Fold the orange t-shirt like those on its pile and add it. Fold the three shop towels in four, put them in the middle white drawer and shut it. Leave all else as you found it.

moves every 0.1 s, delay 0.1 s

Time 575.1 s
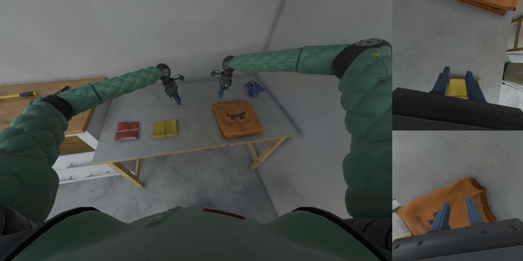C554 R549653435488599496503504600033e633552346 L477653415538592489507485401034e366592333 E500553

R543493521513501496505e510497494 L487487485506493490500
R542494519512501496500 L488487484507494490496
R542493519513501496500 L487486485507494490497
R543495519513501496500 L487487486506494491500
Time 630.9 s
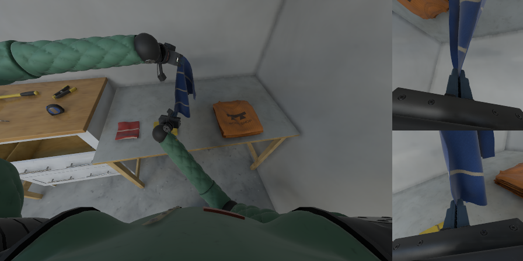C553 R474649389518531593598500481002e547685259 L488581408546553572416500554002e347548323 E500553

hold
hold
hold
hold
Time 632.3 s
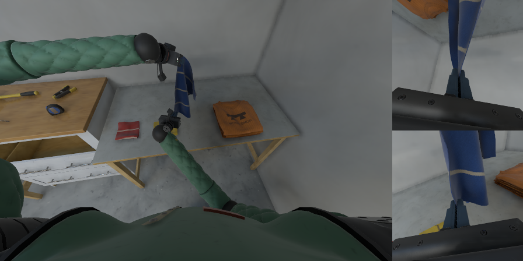C553 R474649389518531593598500481002e547685259 L488581408546553572416500554002e347548323 E500553

hold
hold
Re504499509
Re517497523
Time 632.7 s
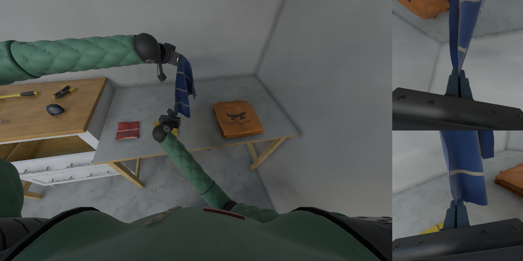C553 R474649389518531593598500481002e547685259 L488581408546553572416500554002e347548323 E500553

Re527495534
Re531492540
Re530489540
Re527487540
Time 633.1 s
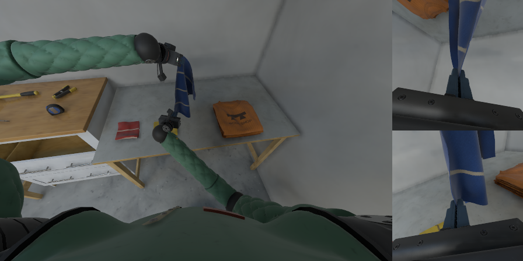C553 R474649389518531593598500481002e557684270 L488581408546553572416500554002e347548323 E500553

R500498499e526485540
Re524484538
Re523482539
Re521481537
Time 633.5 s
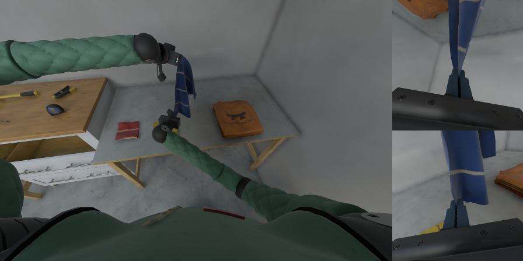C553 R474649388518531593598500481002e569678286 L488581408546553572416500554002e346548322 E500553

Re519479536
Re518477536
Re516476536
Re515475535
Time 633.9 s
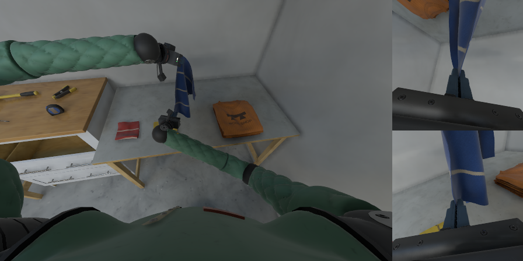C553 R474649388518531593598500481002e579669301 L488581408546553572416500554002e346548322 E500553

Re513473534
Re512472534
Re510471533
Re508471531
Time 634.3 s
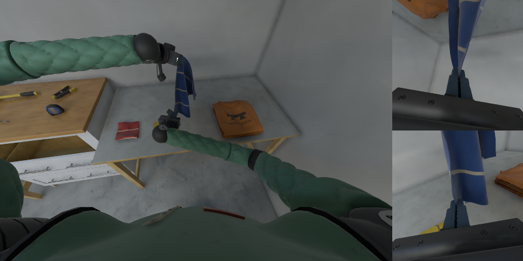C553 R474649388518531593598500481002e585658316 L488581408546553572416500554002e346548322 E500553

Re507470529
Re505469529
Re504468528
Re502469526
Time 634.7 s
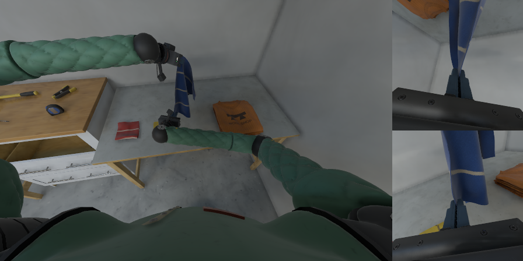C553 R474649388518531593598500481002e589644328 L488581408546553572416500554002e346548322 E500553

Re501468525
Re500468524
Re498466524
Re497466523
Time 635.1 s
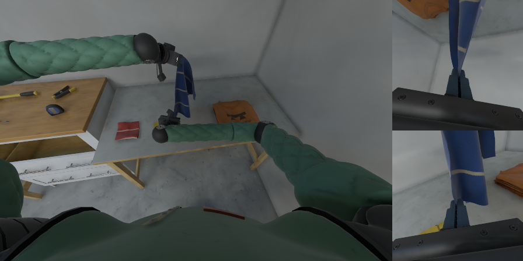C553 R474649388518531593598500481002e589631339 L488581408546553572416500554002e346548322 E500553

Re496471518
hold
hold
hold
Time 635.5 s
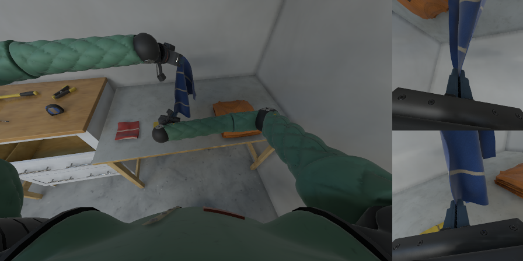C553 R474649388518531593598500481002e589619346 L488581408546553572416500554002e346548321 E500553

hold
hold
hold
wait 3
R507498492496498501500 L503502502496497502500
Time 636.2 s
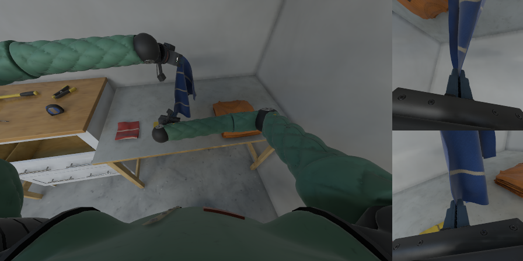C553 R474649388518531593598500481002e588619346 L488581408546553572416500554002e346548322 E500553

R512497486492497502500e517499497 L504505506492493504500
R516495484490497502500 L506506507491492504500
R515494484490497501500 L505506507492492504500
R514494482490496501500 L503508506492491504500
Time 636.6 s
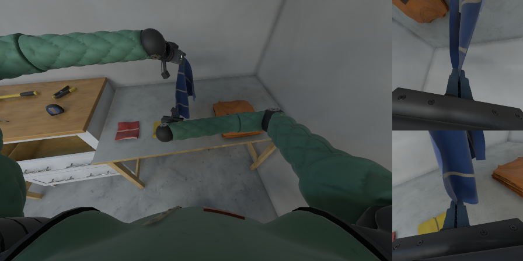C553 R479648383514543589599500485002e595619345 L489584411537562569411501546002e351546326 E500553

R513493483490497502500 L503508505491491504500
R513493483489497502500e518498496 L503508504491491504500
R513492483489497501500 L504508505491492505500e521493517
R514492483489496501500 L504509504491492504500e521494516
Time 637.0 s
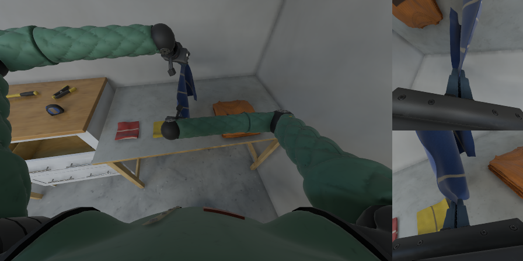C553 R484645376508557582600500490002e603619343 L489588413524573564406501533002e358543333 E500553

R515491483489496501500 L505508504491492503500
R515490481489496500500 L505510503491493503500
R515489480488496500500 L504510503490493502500
R514487481488496500500 L504511503490493502500
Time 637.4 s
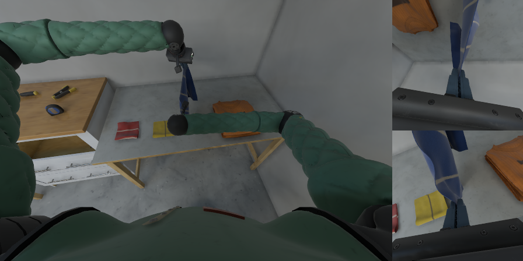C553 R490642368503570572600500496002e611618340 L491593416514582555403501523002e365540338 E500553

R515486481488496500500 L504511503490493502500
R515486481488496500500e516493496 L504511502490493502500
R514485482488496500500e516492497 L504511502490492502500
R513484485488496500500e514491498 L505511502491493502500
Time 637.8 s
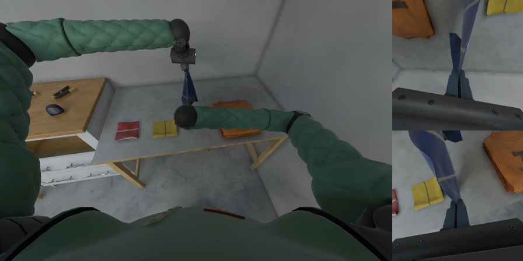C553 R496636360499582558600500503002e618616338 L492598417506590543401501512002e372540343 E500553

R512484486488496500500e515482502 L504512501491493502500
R512483487487497499500e516470507 L504512500490493501500
R511482489487497499500e515464509 L503511500490493500500
R510481489487496499500e514463508 L503511500491493499500
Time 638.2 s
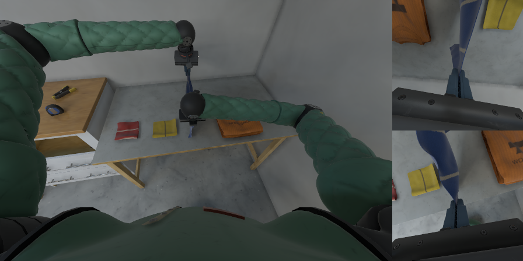C553 R501629354497591542600500508002e623608339 L493604418501596529400500501002e378542347 E500553

R510480490487496498500e514462508 L503512500491493499500
R509478491488497498500e512463507 L503512500491494500500
R509478492488497499500e510472503 L502513499491494500500
R509477493487497499500e510473502 L503512499491493499500
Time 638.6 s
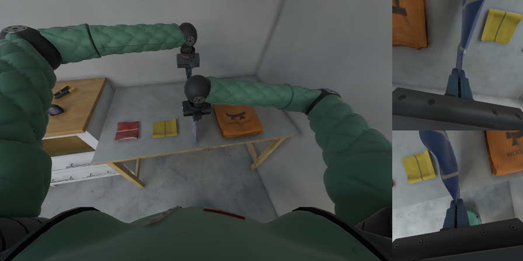C554 R505621350497597524599500513002e628592343 L495610419499599515400500491002e383545350 E500553

R507479494488497499500e508470503 L502511499491494499500
R504485496493498499500e504476503 L501507499494496500500
Re503494500
hold
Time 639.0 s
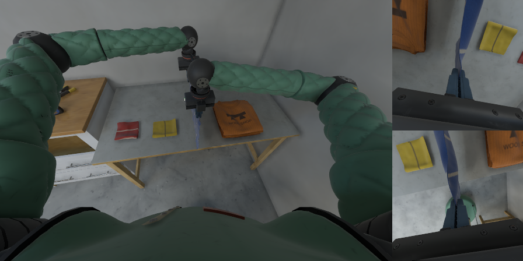C554 R507614349498599511599500516002e632579344 L495614419499600505401500484002e387549351 E500553

hold
hold
hold
R499499500
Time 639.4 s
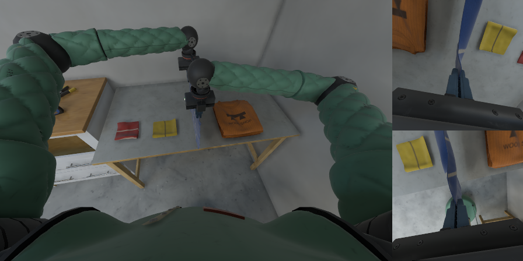C554 R507614349498599511599500516002e632580344 L495614419499600505401500484002e387549352 E500553

hold
R499499499
hold
hold
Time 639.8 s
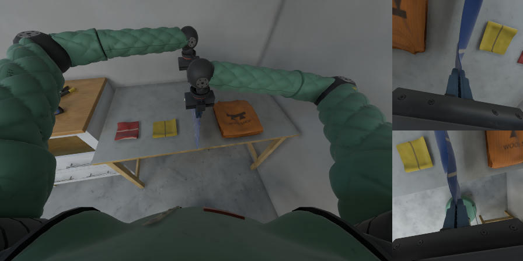C554 R507615349498599511599500516002e631580344 L495614419499600505401500484002e387549351 E500553

hold
hold
hold
hold
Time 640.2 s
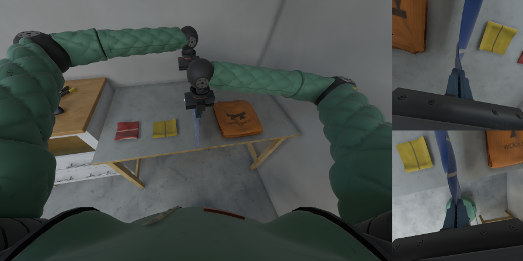C554 R507614349498599511599500516002e631580344 L495614419499600505401500484002e387549351 E500553

hold
hold
hold
hold
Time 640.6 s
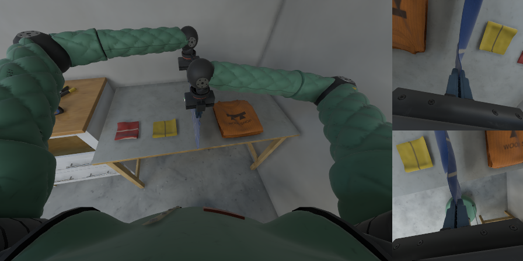C554 R507614349498599511599500516002e631580344 L495614419499600505401500484002e387549351 E500553

hold
hold
R487501497499499500500 L487501497
R474503495 L475503495
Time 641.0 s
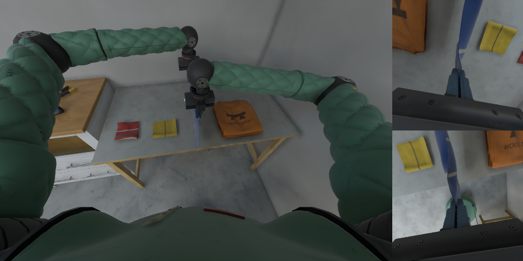C554 R507615349498599511599500516002e631580344 L495614419499600505401500484002e387549352 E500553

R469504494 L469504495
R473504494 L473504495e485504492
R478504494500500500500 L478504496
R483504496499500500500 L484503496
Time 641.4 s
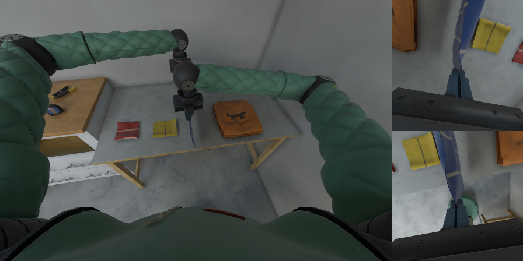C554 R495616347498599510599500517002e621582350 L484616417499600505401500484002e378549347 E500553

R488504497 L489503497
R493505497 L493504497
R495504497 L495504498
R496504498 L496505498
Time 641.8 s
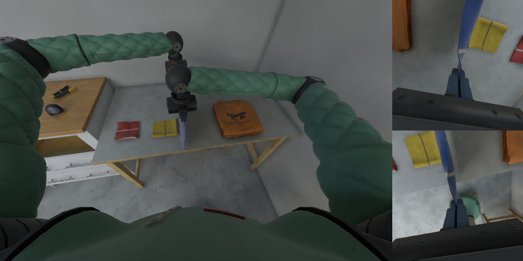C554 R490619346498600509599500517002e614584352 L478619416499600505401500484002e374550344 E500553

R497505498e499503499 L497505498
R499505498e501503498 L498505498
R502505499500500501500e506506496 L502504499500500501500
R505506500500500503500e511507494 L506505499500500503500
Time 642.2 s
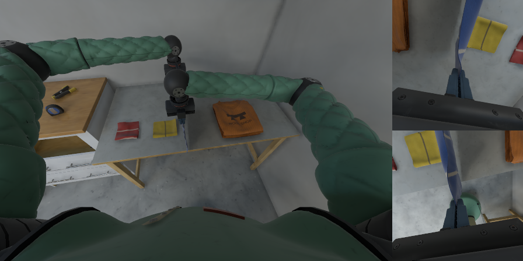C554 R489622346498600509599500517002e613586352 L477622416499600505401500484002e372552343 E500553

R510505501500500504500 L511505500500500504500
R514505501499500504500 L513505501499500504500
R516506501499500504500 L516506501499500504500
R516507500499500503500 L517506501500500503500
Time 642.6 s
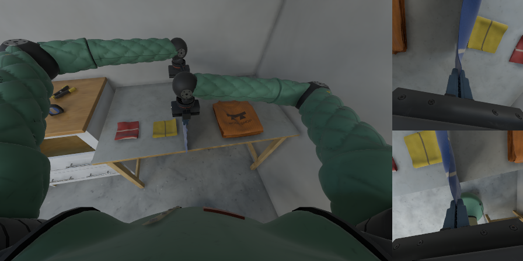C554 R493625347493599508598506516002e619588349 L481625417494600504401494484002e377552347 E500553

R516508501500500503500 L517507501500500503500
R516509502500500503500 L516509502500500503500
R518512502500500503500 L517511502500500503500e528507513
R519513502 L518513502500500502500e527506512
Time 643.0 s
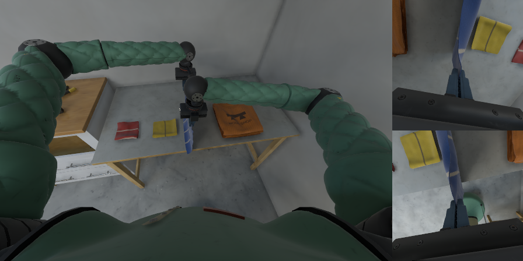C554 R500629348488599507598510516002e629591343 L488629418489599503402490484002e385554351 E500553

R519514501500499502500 L520514501500500502500e528509512
R519515501499499503500 L519515502500500502500
R519516502 L519515502500500502500
R519515503e521503482 L520515502
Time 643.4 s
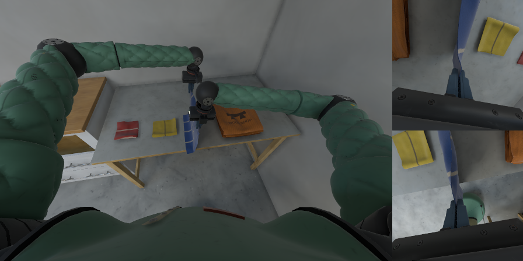C554 R508635349485599506598514517002e639593336 L496635419486599503402487484002e394555355 E500553

R519518502e519504482 L520519501
R520519503e519505482 L520518502
R520520502e518505483 L519519502
R518518502e516504485 L518518502
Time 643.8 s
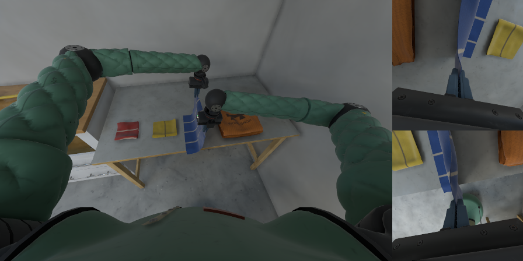C554 R517645351485599506598514517002e647596328 L505645421485599503402486484002e404560358 E500553

R516516502e513503487 L516516502
R514515501501500499500 L515515501500500499500
R513514501 L513514501501500498500
R512514501500500498500 L512514501501500498500
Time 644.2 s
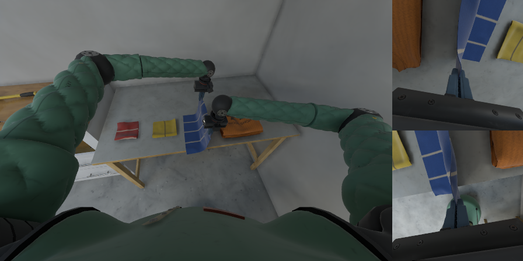C554 R524653352485599507598513517002e654597322 L512653422486599503402487484002e411565360 E500553

R511513502500500498500 L511512501501500498500
R511513502501500498500 L511512501500500498500
R510512501501500498500 L510512500500500498500
R508510500500500498500 L509510500501500498500
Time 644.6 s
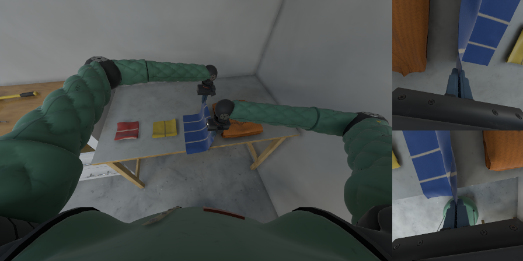C554 R529659353488599508598511517002e657598318 L517659423489599503402489484002e416570361 E500553

R504505499 L504505500
hold
L499498499500500499500
hold
